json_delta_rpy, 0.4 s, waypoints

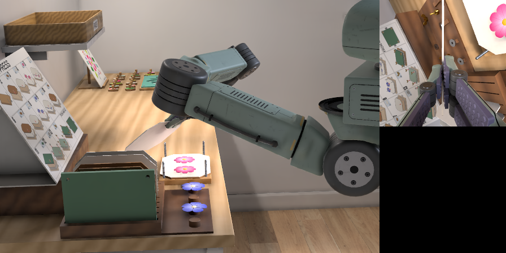R 758 -277 162, 74 16 -65, -67 13 -73, 1. Base. Camera -13 1129 587, 44 -86 -27, -89 -45 -3

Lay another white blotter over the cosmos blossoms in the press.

{"arm": {"position": {"x": -45.2, "y": -88.1, "z": -34.0}, "rotation": {"roll": -9.0, "pitch": -17.6, "yaw": 20.8}, "grip": 0.00}, "base": {"forward": 0.1, "left": 0.1, "turn_left": 0.0}}
